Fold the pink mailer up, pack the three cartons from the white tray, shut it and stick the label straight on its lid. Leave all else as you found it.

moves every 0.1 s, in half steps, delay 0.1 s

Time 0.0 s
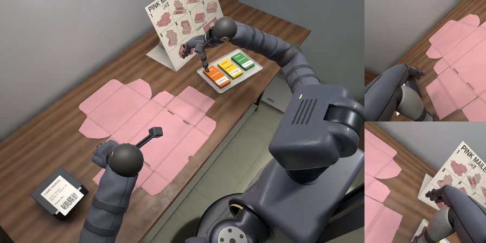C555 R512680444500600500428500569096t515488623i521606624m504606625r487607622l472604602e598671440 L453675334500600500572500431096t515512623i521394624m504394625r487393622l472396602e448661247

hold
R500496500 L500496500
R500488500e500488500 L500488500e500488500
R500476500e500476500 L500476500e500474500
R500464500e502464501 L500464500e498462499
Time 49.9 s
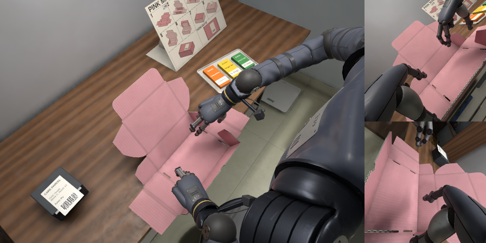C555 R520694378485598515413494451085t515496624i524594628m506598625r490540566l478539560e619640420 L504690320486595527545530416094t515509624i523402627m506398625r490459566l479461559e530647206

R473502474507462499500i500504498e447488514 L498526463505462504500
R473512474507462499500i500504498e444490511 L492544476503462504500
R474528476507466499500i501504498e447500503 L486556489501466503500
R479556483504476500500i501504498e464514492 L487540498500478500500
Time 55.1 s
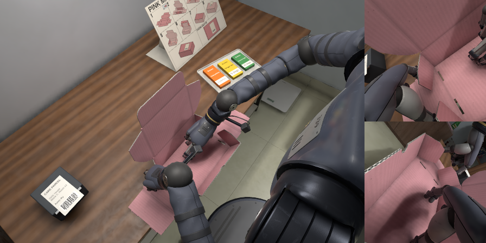C555 R511714369477596514439498421091t514493624i524601625m506598625r490540566l478539560e601644418 L486706330513599490578483440096t515509624i524395624m506398625r490459566l479461559e521669244

Rt505512502i501483502 L546504560i501501501e515514552
Rt505513502 L531512568i501502501e508514562
L521516572e487508558
Ri500482502 L511516556i501501500e475502541
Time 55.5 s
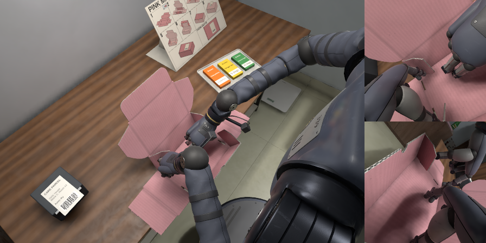C555 R511714369477596514439497421091t514494624i524600625m506598625r490540566l478539560e601644418 L496707342513599490578483440096t514509624i524397625m506398625r490459566l479461559e525672254

L502510528e482498518
Ri500481502
Rt505514502
Ri500480502 Lt501500500
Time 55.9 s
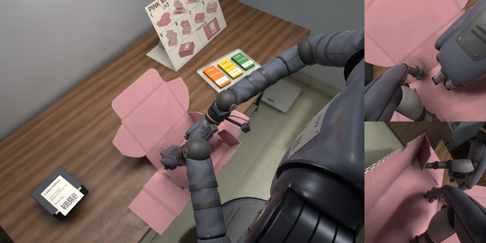C555 R511714369477596514439498421090t515494624i524600625m506598625r490540566l478539560e601644418 L497708347513599490578483440096t515509624i524398625m506398625r490459566l479461559e521672259

Lt501500500
Ri500480502
Ri500479502 L497506501i499499500
Rt505514502
L496504503
Rt505514502i500478502
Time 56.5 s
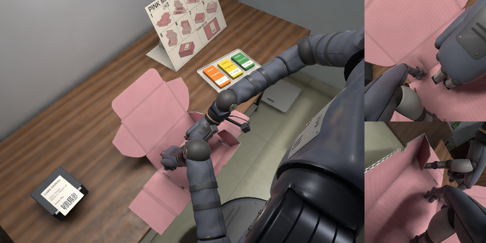C555 R511714369477596514439498421090t515494624i524600625m506598625r490540566l478539560e601644418 L497709347514599490578483440096t515508624i524398625m506398625r490459566l479461559e521672259

hold
L493502497
Ri499477502 L476502466505500507500
Rt505515502 L459502433511500514500t500501499
L450500416514502518500i500499500
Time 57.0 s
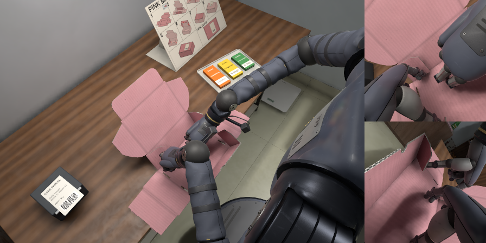C555 R511714369477596514439497421090t515494624i524600625m506598625r490540566l478539560e601644418 L495709344512599491578485440095t515508624i524398625m506398625r490459566l479461559e521672255

L450500416515506516500t500501500
Rt506514502i500477501 L461500428515516514500
Ri500477501 L474502443515526514500i500501500e469440394
L485502453514532513500t500499500
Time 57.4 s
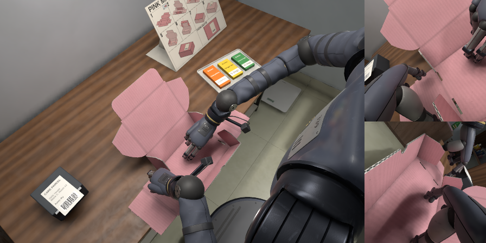C555 R511714368477596514439497421088t514495624i523598625m506598625r490540566l478539560e601644418 L485708327499600502576502435096t515510624i524397625m506398625r490459566l479461559e519663231

L488500456513534511500
L489500459514534509500
L491500460514534509500
L495502460514534509500
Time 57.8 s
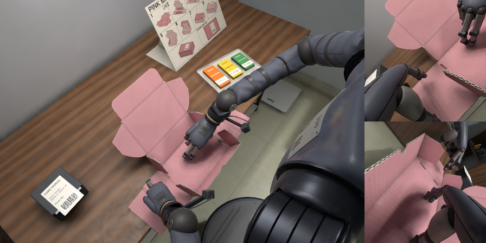C555 R511714368477596514439497421087t515496624i523596625m506598625r490540566l478539560e601645418 L483708317492599513557515419094t515509624i523402627m506398625r490459566l479461559e511649213

Ri500480502 L501504461516534508500
Ri500481502 L508504464517534506500
L517506466516534503500
Rt506512501i501482501 L521506466516534503500
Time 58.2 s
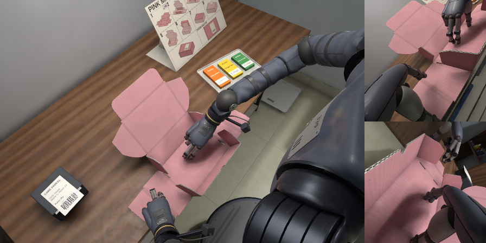C555 R511714368477596514439497421085t515496625i523595626m506598625r490540566l478539560e601644418 L483708308491596527534528410094t515509624i523402627m506398625r490459566l479461559e505634203

Rt506511501 L523508467516536503500
Ri501483501 L525508467517536502500
L527510467519532502500
Ri501484502 L537522469523518502500
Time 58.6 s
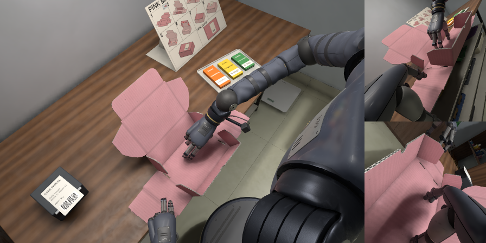C555 R511714369477596514439497421086t515496624i524596626m506598625r490540566l478539560e601644418 L489709301497592540509540409094t515509624i523402627m506398625r490459566l479461559e502626199

Rt505511502 L546532473528502502500
Ri500485502 L547538481529486505500
Ri500485501 L542540487527474504500
Rt505510502 L539542492526470501500
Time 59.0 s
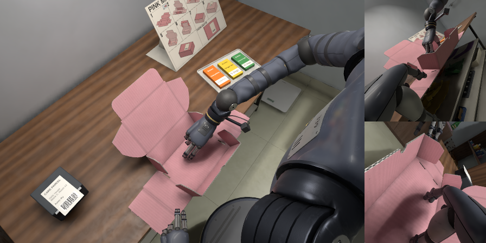C555 R511714369477596514439497421085t516497625i524596626m506598625r490540566l478539560e601644418 L497714296498584555502555416094t515509624i523402627m506398625r490459566l479461559e518633198

Rt505509501i501486501 L538542494523472502500
L534546499522472504500
Ri501487501 L529550505521470503500
Rt505508501 L517556515520468505500
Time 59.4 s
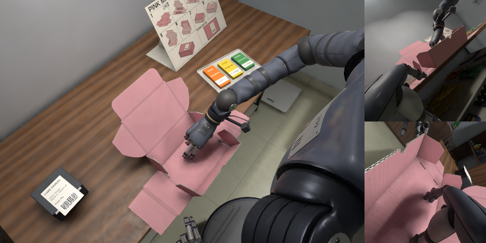C555 R511714369477596514439497421085t515497625i524596626m506598625r490540566l478539560e601644418 L506723294480570568518571432094t515509624i523402627m506398625r490459566l479461559e542644205

L506560525517466506500
Rt504508501i501487501 L489548537514472507500
Ri501488501 L473532542514478507500
Rt504507501 L459512543514486507500
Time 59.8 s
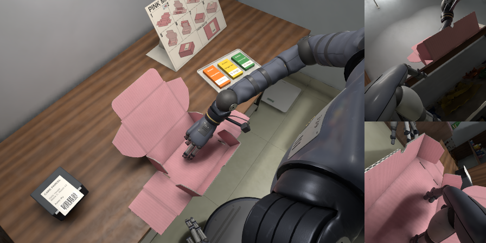C555 R511714369477596514439497421085t515497625i524596626m506598625r490540566l478539560e601644418 L508733297463560571528580447094t515509624i523402627m506398625r490459566l479461559e554657222

L458492540513488506500
Ri501489502 L472464526504484502500
L489440510495476497500e559466475
L495428496486474491500e566446452
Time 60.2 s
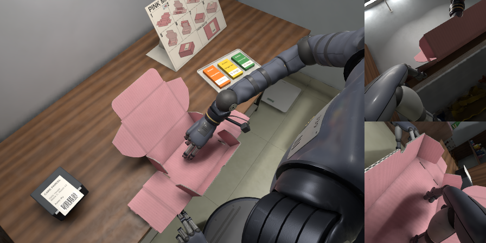C555 R511714369477596514439498421086t515496624i524596625m506598625r490540566l478539560e601644418 L500733306452551571529586458093t515509624i523402627m506399626r490459566l479461559e555662230

Rt504506502 L493424488483476485500m500497499e557438446
Ri501490502 L489424486478484481500m501496499e552436447
Rt504505501 L486426487476494480500
L487432489476508480500m501496499
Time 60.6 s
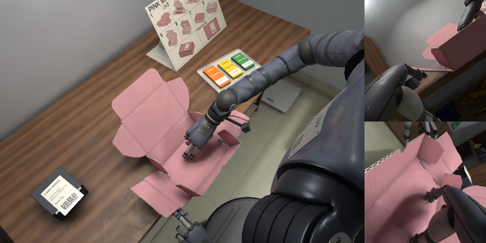C555 R511714369477596515439498421085t515497625i524596626m506598625r490540566l478539560e601644418 L499717303446564554545577455093t515509624i523402627m506399626r490459566l479461559e567650220

Ri501491501 L489438495478518481500
Rt504504501i501491501 L491444500478522481500
L493446505477524482500
Rt504503501i501492501 L495450515478528485500m500499500
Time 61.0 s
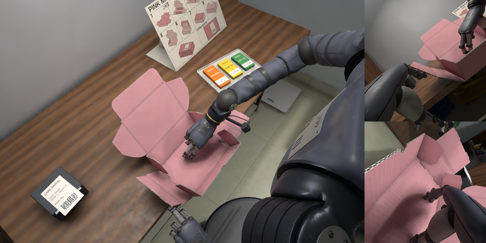C555 R511714369477596514439497421085t515497625i524596626m506598625r490540566l478539560e601644418 L498705300459578548550563440094t515509624i523402627m507397625r490459566l479461559e566639208

L495456524480530486500
Rt504503500i501493501 L491462527479530488500i501494498m500502501
Rt504502500 L490468526478530491500i501493497
Ri501494500 L486474524477530493500i501492497
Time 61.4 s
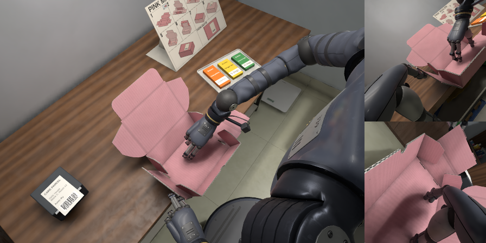C555 R511714369477596515439498421085t515497625i523596626m506598625r490540566l478539560e601644418 L498695303478588541542547422095t515509624i523403627m507396625r490459566l479461559e549634198

L483480521476530495500i501491497
Rt504501500 L481482520476530495500i502491496
Ri501494501 L481482522476530495500i502492496
L482482523476530495500i502493496
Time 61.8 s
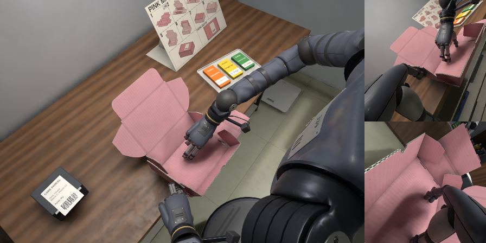C555 R511714369477596515439498421086t515497624i523596625m506598625r490540566l478539560e601644418 L496690306489595528525530408095t515509624i523400626m507398626r490459566l479461559e522632196

Ri502495502 L482484523476530495500i501492496
L481484520476530495500e400484541
Ri502495502 L481486520478530496500
Rt503500501i502496501 L481490522487532496500
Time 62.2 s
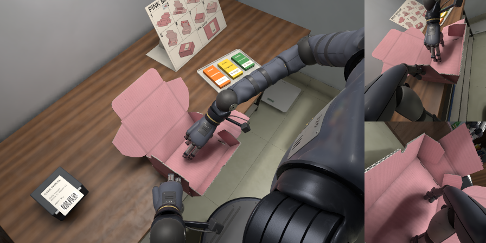C555 R511714369477596514439497421086t515497624i524597626m506598625r490540566l478539560e601644418 L493686310498599510501510401096t515509624i525393623m507398626r490459566l479461559e497628203

L480496524498536495500i500500501
L478502523508536493500i500501501
L478506523514536494500i499502501
Ri502497501 L479508521516536494500i499502501
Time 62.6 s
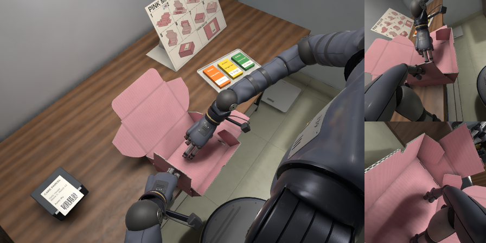C555 R511714369477596514439498421085t515497625i524596626m506598625r490540566l478539560e601644418 L489684314503600506476507403096t515509624i525393623m507398626r490459566l479461559e487627210

Ri502498500 L481506522513532495500i499502501
L488504516508520497500
Rt503499499
hold
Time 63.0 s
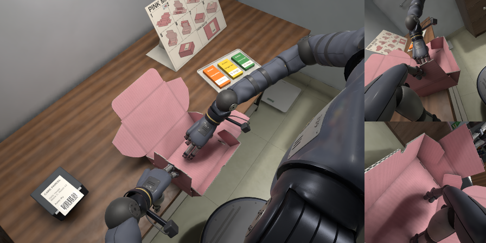C555 R511714369478596515439498421085t515497625i524597626m506598625r490540566l478539560e601644418 L486685317508599514456516411096t515509624i524397625m507398626r490459566l479461559e484630215

Rt503498499i502498501 Li500500501
Ri502498501
Rt503498500i502499501
L492504507504508497500
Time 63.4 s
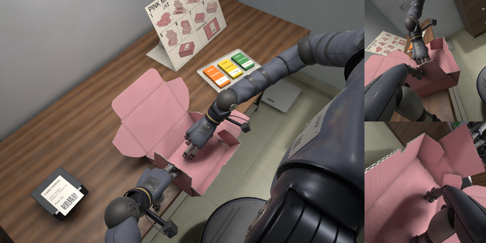C555 R511714369477596514439497421086t515497624i524597626m506598625r490540566l478539560e601644418 L486685317508599514456516412096t515509624i523398626m507398626r490459566l479461559e484631215

L486506515507522495500
L491512529506528496500m499499499
Rt503498500 L506518543499524502500
Ri502500500 L512516539496514505500
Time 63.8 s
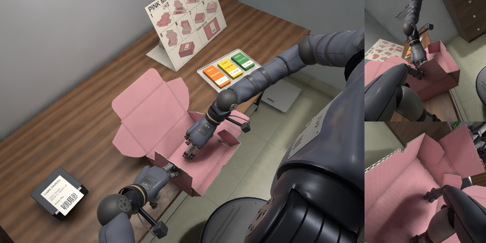C555 R511714369477596514439497421085t515497624i524597626m506598625r490540566l478539560e601644418 L485686320512598517446521419095t515509624i523399626m507398626r490459566l479461559e483635219

Rt503499501 L505508522496506505500
L499504506
hold
Ri502500500
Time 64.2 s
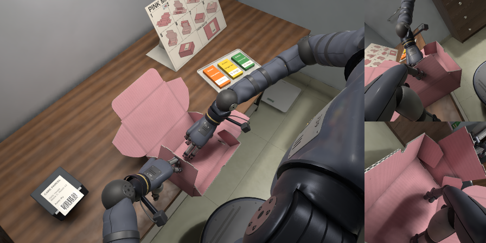C555 R511714369478596515439498421085t515498625i524597626m506598625r490540566l478539560e601644418 L487688325510598514440517422095t515509624i523399626m506398625r490459566l479461559e482640225

Rt501505499i501493499m500492500 L486506487
Rt500508499i500490499m500488500 L471510459
Ri500488500m500488500 L461512434m501500500
Rt500513500i500483501m500488500 L462514422m501500501
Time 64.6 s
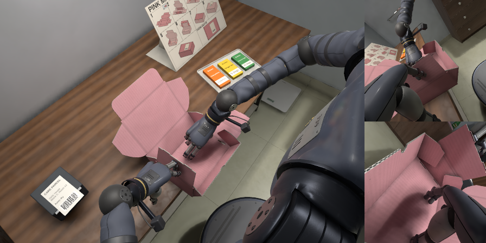C555 R511714369478596515439498421082t515497624i523598624m506591625r490540566l478539560e601645417 L485689320510599514440517422095t515509624i523399626m506398625r490459566l479461559e483637222

Rt501515501i501482502m500488500 L477520415
Rm500489500 L499524411
R507512512t502515501m500495500 L527526413
R508478515m500497500 L553524423
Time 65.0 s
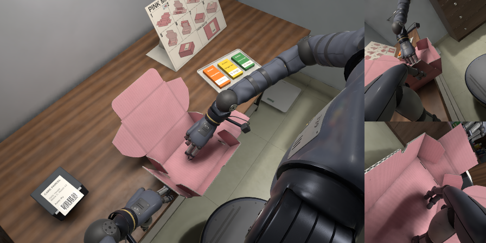C555 R511714369478596515439498421073t513499624i523597624m506577625r490540566l478539560e601645417 L481693302510598514440517422095t515509624i523399626m507398626r490459566l479461559e485624210

R511440514500502496500t502512500 L573524446
R511404510495506496500t501509500i500489500 L588526474
R512410508490514493500t501515498i499493499m500491498r500500499l501500499 L595528501
R509442509483520489500t500501500i500497500m501500500r500500499l501500500 L592528531
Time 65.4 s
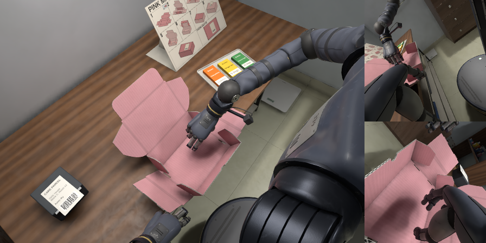C555 R513703371481597514437499422045t515516625i524579626m506574625r490540566l478539560e604640421 L495698290510599514440517422095t515509624i523399626m507398626r490459566l479461559e487612202

R506470512476524486500t500504499i500496499m500498499 L582524555501500498500
R503484512474526485500t499497501i500499500m500504501r500500501 L572516571
R505490513474528485500i500499500 L568510580
R506492512476528486500 L565508582
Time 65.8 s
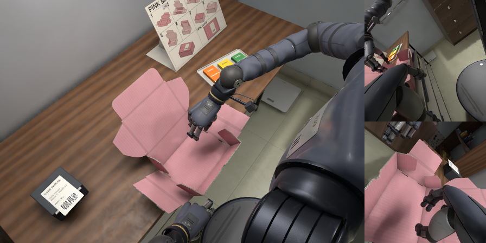C555 R515694373491600501425494435035t515522624i524573625m506571625r490540566l479539559e606637424 L513703300511598514440518422095t515509624i523399626m507398626r490459566l479461559e494627205

R506492512476526486500t500499500 L562506583
R506492512475526488500 L562504583
R506494512475526488500 L561504585e551588569
R506492512474526485500 L562506583
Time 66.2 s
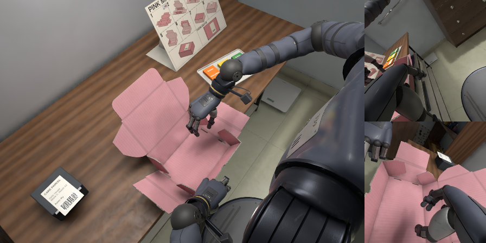C555 R516692374500599484412492452038t515520625i524573625m506573625r490540566l479539560e610636424 L527704318511598514440518422095t515509624i523399626m507398626r490459566l479461559e502648217

R506492512474526485500 L548504566
R505492513476528486500 L523502531
R506494512476526486500
R505492509476526486500 L499500497
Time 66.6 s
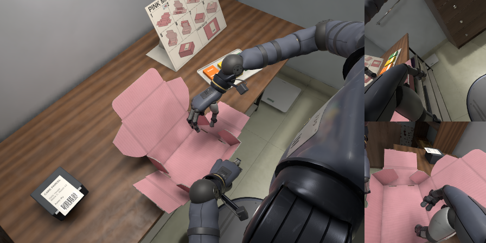C555 R518690376505593465404495472038t515520624i524573625m506573625r490540566l479539560e613635424 L536705332511598514440517422095t515509624i523399626m507398626r490459566l479461559e510660229

R506494512475526488500
R505494513474526490500
R505496513473526491500
R505496513472526493500
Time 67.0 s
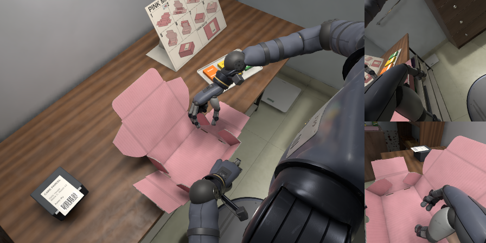C555 R519688378505585447400500491038t515520624i524573625m506573625r490540566l479539560e617635424 L536705331511598514440518422095t515509624i523399626m507398626r490459566l479461559e510660229

R502498514471526499500
R500500513471526504500
R500502513471524506500
R500504513470524508500
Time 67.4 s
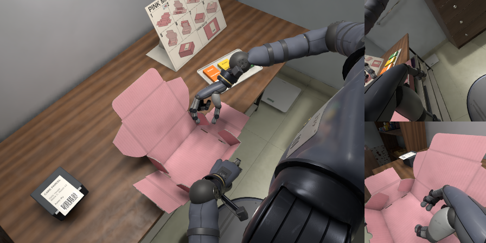C555 R519687380494571430401502511038t515520624i524573625m506573625r490540566l479539560e623636422 L536705331511598514440518422095t515509624i523399626m507398626r490459566l479461559e510660229

R498504514471524510500
R498504513471524510500
R498504513471524508500
R499504511471524508500
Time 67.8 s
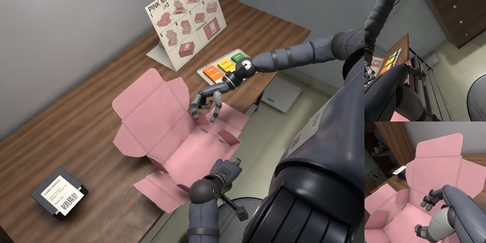C555 R518687383477554419404500528038t515520624i524573625m506573625r490540566l479539560e629641416 L536705331511598514440518422095t515509624i523399626m507398626r490459566l479461559e510660229

R499502511471524508500
R499504511470524508500
R497504510470524508500
R497504510471524510500
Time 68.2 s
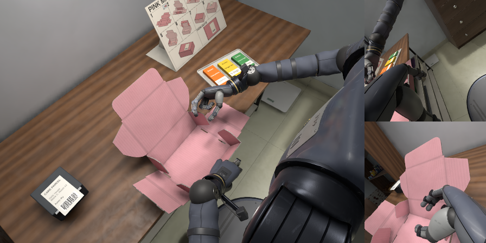C555 R517687385461537415409502542038t515520624i524573625m506573625r490540566l479539560e633648408 L536705331511598514440518422095t515509624i523399626m507398626r490459566l479461559e510660229

R497504510471524510500
R498504508470524508500
R499502506477520507500e508522461
R499500502489510504500
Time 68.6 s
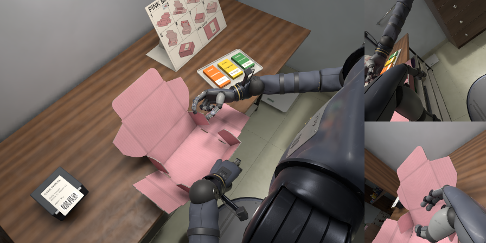C555 R516687388445515418418507557038t515520624i524573625m506573625r490540566l479539560e636656396 L536705331511598514440518422095t515509624i523399626m507398626r490459566l479461559e510660229

R499500502
hold
hold
hold
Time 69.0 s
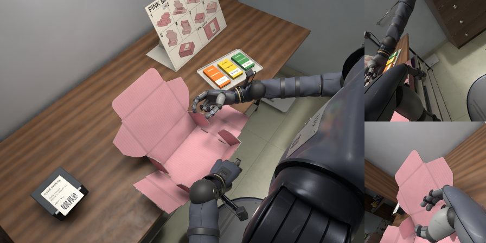C555 R515687388439507421422510561038t515520624i524573625m506573625r490540566l479539560e637657394 L536705331511598514440518422095t515509624i523399626m507398626r490459566l479461559e510660229

R501500498 L501500498
R500498496 L504498497
L504498497
R501498498
hold
